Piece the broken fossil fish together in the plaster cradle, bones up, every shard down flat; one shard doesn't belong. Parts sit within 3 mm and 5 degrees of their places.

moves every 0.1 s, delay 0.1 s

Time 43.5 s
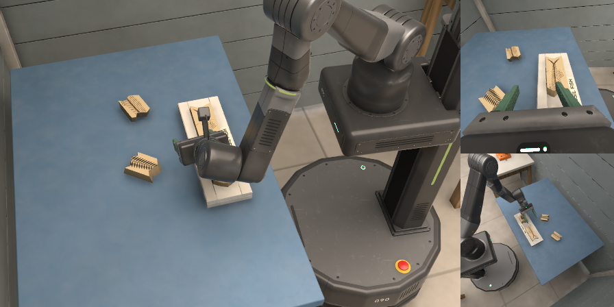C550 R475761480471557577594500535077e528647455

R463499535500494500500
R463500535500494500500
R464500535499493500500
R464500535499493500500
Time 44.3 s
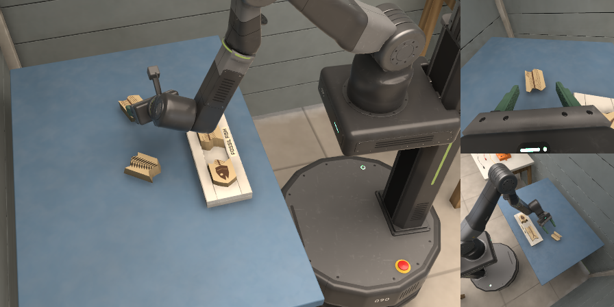C550 R444763510459559570586500550077e511650481

R489511512
R495508507
R498503503
hold
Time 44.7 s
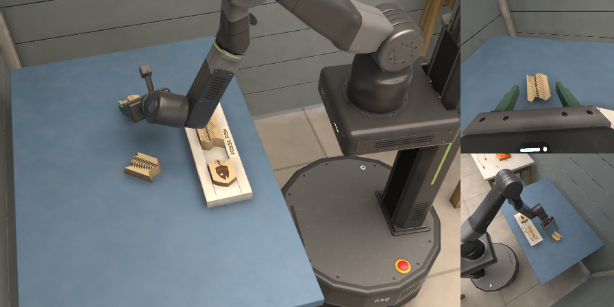C550 R441767513458559569585500552077e507653484

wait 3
R500501502
R499503505499499500500
R496507508499497500500
R494511511500497500500
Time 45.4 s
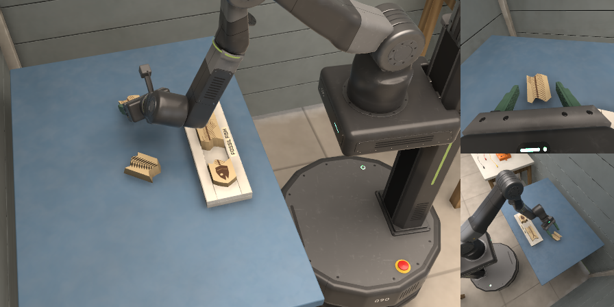C550 R440768515457559568585500553077e506654486

R494514511500497500500
R496514509500498500483
R498510505
R499506502
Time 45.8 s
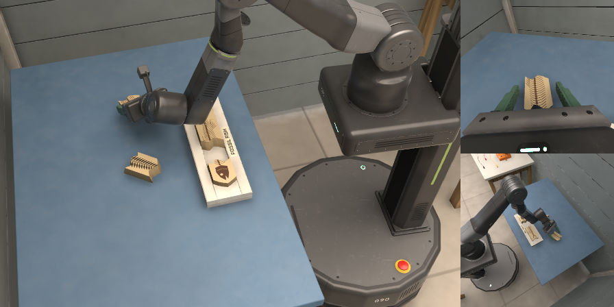C550 R438774519455559567583500556077e502659489

R500502501
hold
hold
R501500500500499500460
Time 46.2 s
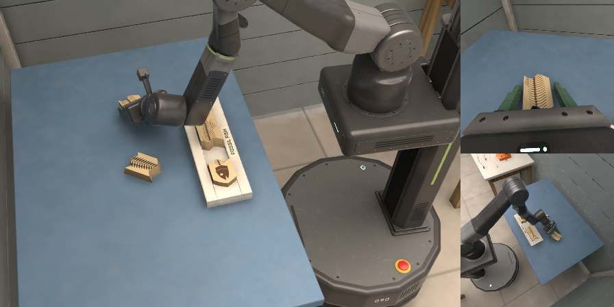C550 R437776519455559567583500556060e502659489

R501500500500499500460
R501500500499500500490
R501500500500500500490
R501500500500500500490
hold
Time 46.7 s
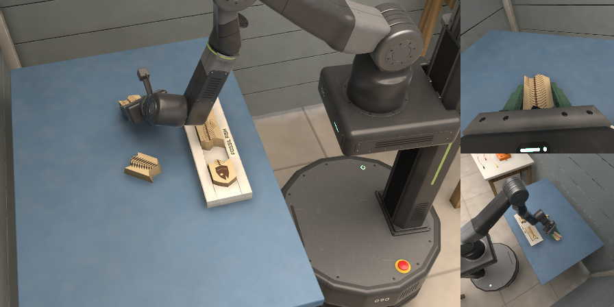C550 R437776519454559567582500557055e502659490

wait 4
R501495500
R501490500
R503480497500501501500
R506473493500502501500
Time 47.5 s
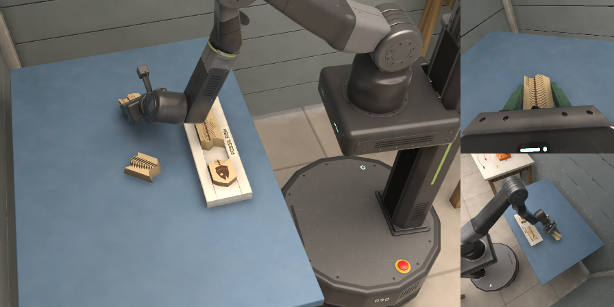C550 R438771519454559567583500556055e504656489

R514468485500504500500
R521468478500506500500
R530477472501507500500
R536489468501508500500
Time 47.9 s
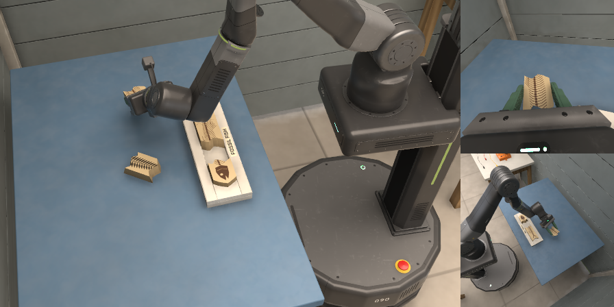C550 R446759510460559570587501550055e513646481

R539497467500508500500
R541501469500507500500
R542501470500507500500
R543500471500507500500
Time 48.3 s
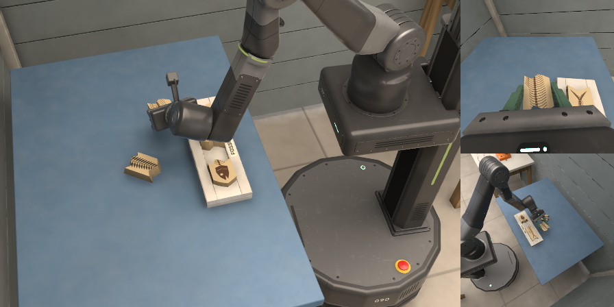C550 R464759495467559574592501540055e522644468

R544500471500507500500
R544500472500507500500
R542501474500507500500
R539505477500507499500
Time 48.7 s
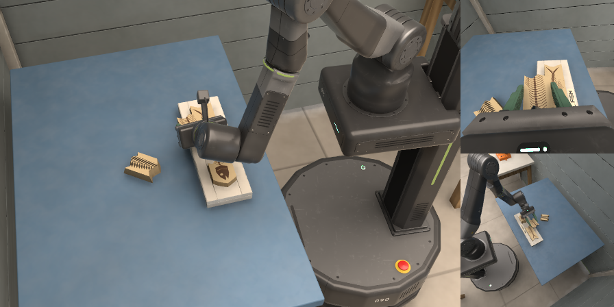C550 R482759483474559577595501531055e532643456

R530510482500505499500
R520513488500504500500
R511513494
R504510499
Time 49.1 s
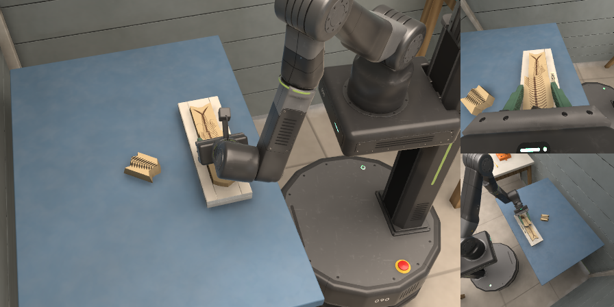C550 R492765477479559578597501525055e535646448

R501507501
R501505501
hold
R501500501
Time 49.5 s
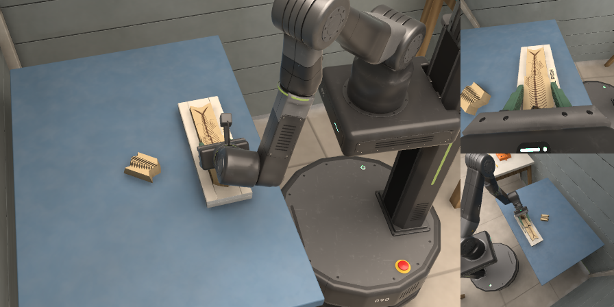C550 R492767477479559578597501525055e534648447

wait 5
R500500501
R500501501500500499500
R501502501
R501503501
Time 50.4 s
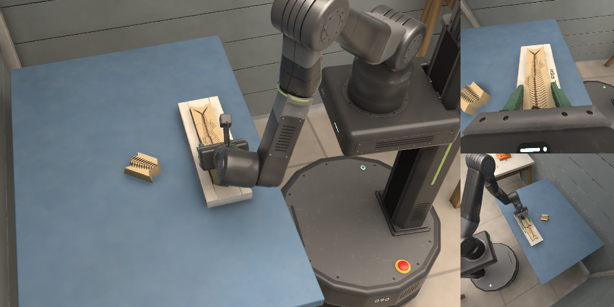C550 R492768477480559578597500525055e534649447

R501504501
R501504500
R501504500
R500503501
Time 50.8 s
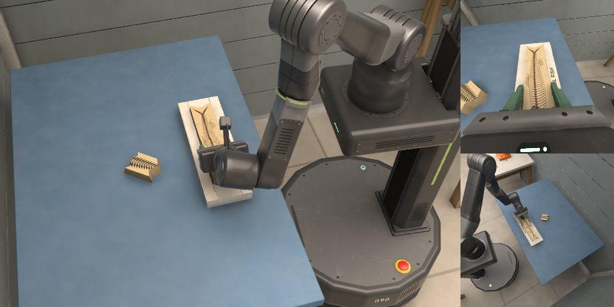C550 R492770477480559578597500525055e533651446

R500503501
R501503501
hold
hold
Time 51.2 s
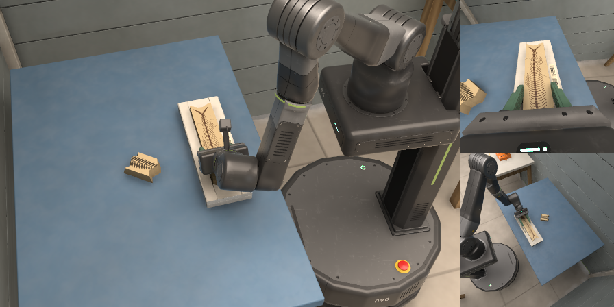C550 R492772477480559578597500525055e532652445

R501499501500500500500
hold
hold
hold
R501500501500500500521
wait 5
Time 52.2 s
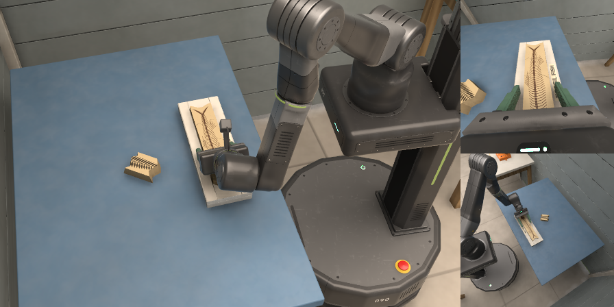C550 R492772477480559578597500525076e532652445

hold
hold
R501495500
R501489499
R502479497
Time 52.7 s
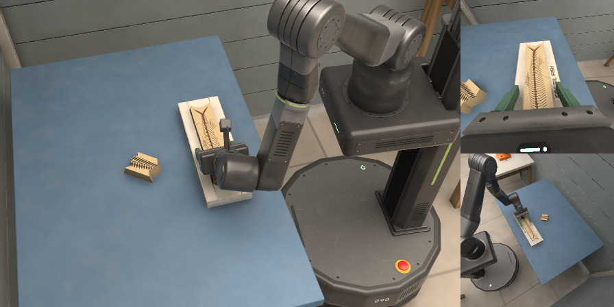C550 R492770476480559578597500525076e533650446

R503471492
R506466481
R508465471
R510469463
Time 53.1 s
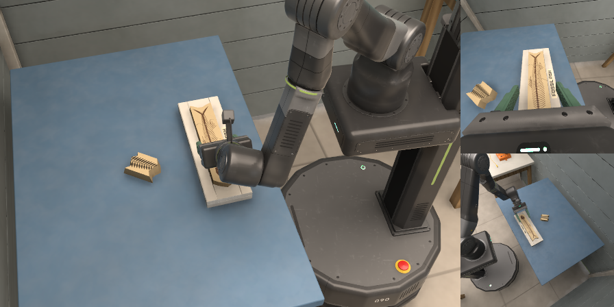C550 R494756468480559578597500525076e542641447

R512475459
R511483463
R509489470
R506494480
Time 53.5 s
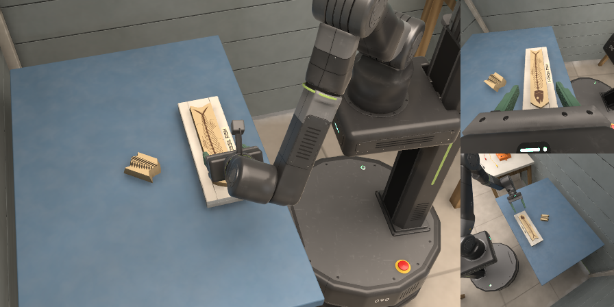C550 R498748452480559578597500525076e550640443

R504496488
R502498495
hold
hold
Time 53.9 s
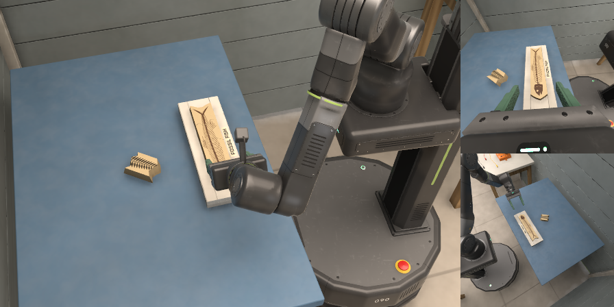C550 R499747448480559578597500525076e551640442

hold
hold
hold
hold
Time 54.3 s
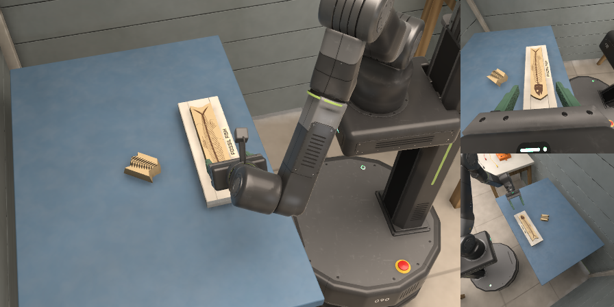C550 R499747448480559578597500525076e551640442

hold
hold
